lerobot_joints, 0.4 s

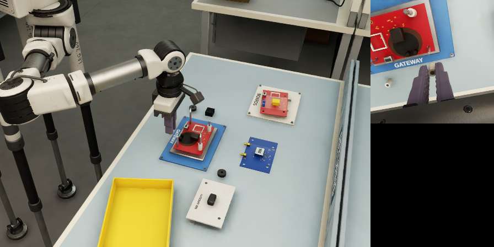R joints 58 94 -81 119 -82 96 46, 660 14 88, 0 0 -100, 28 -96 0, 11. Torso joints 617. Base. Camera 1214 -689 837, -45 63 -63, 81 59 1
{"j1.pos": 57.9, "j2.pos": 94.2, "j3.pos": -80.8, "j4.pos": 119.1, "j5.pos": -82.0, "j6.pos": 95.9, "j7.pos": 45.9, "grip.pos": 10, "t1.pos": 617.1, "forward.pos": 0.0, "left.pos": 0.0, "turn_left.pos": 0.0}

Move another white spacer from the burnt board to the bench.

{"j1.pos": 64.6, "j2.pos": 90.2, "j3.pos": -87.1, "j4.pos": 128.4, "j5.pos": -88.1, "j6.pos": 92.1, "j7.pos": 47.8, "grip.pos": 7, "t1.pos": 617.2, "forward.pos": -0.2, "left.pos": -0.1, "turn_left.pos": 0.0}
